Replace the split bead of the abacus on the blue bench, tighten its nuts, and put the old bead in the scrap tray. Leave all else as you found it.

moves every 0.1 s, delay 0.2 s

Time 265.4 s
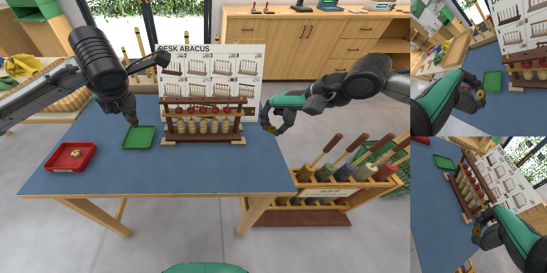C548 R546582333500600500438500579019t515529624i524562625m506563625r490543556l478542551e621539254 L450573333500600500560500420018t515471624i524437625m507438625r490457556l478458551e391554274

R493476512500473500500 L520487533500473500500e540452529
R489475517500469500500 L523493537501472500500e551461529
R485480522500468500500 L523497536501473500500e554472525
R483485526500468500500 L520498531501478500500e549480518
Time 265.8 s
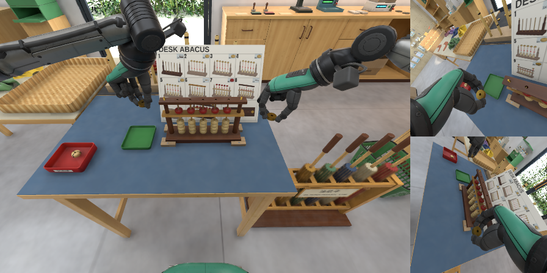C548 R544573337500600500415500552019t515529624i524562625m506563625r490543556l478542551e618538260 L457567344500600500585500447018t515471624i524437625m507438625r490457556l478458551e402530286

R482492528500467500500 L516500525501487500500e538486511
R482496528501467500500 L511502519501494500500e527490506
R481499528501468500500 L507505512e516495503
R482499527501473500500 L504505506e507499501
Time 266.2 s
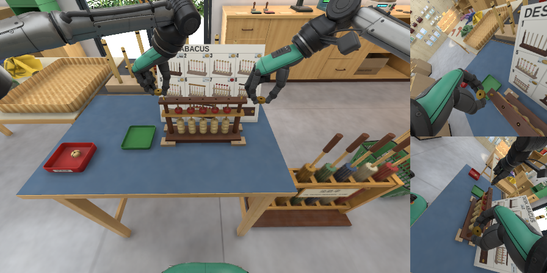C548 R537568347499600499400500507019t515529624i524562625m506563625r490543556l478542551e605537277 L465567356500600500596500471018t515471624i524437625m507438625r490457556l478458551e422520294

R484501524501482500500 L501504502e501501500
R488503519501491500500 Le500500500
R493506512
R497506507
